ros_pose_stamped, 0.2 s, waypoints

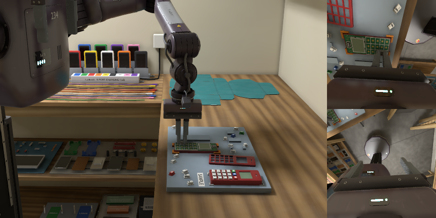R 230 -105 401, 0 0 -100, 0 -100 0, 110. L 416 239 42, 0 0 -100, -96 -27 0, 8. Base. Camera 697 -893 530, -27 91 -32, 96 29 0
right_pose: {position: {x: 0.2295, y: -0.1054, z: 0.4010}, orientation: {x: 1.000, y: 0.000, z: -0.001, w: 0.001}}
right_gripper: {position: 0.1100}
left_pose: {position: {x: 0.4163, y: 0.2388, z: 0.0419}, orientation: {x: 0.797, y: -0.604, z: -0.002, w: 0.001}}
left_gripper: {position: 0.0076}
base: {forward: 0.0000, left: 0.0000, turn_left: 0.000}

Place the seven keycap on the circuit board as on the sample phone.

right_pose: {position: {x: 0.2297, y: -0.1051, z: 0.4010}, orientation: {x: 1.000, y: 0.000, z: -0.001, w: 0.002}}
left_pose: {position: {x: 0.4161, y: 0.2389, z: 0.0414}, orientation: {x: 0.797, y: -0.603, z: -0.002, w: 0.000}}
left_gripper: {position: 0.0226}
base: {forward: 0.0000, left: -0.0002, turn_left: 0.000}
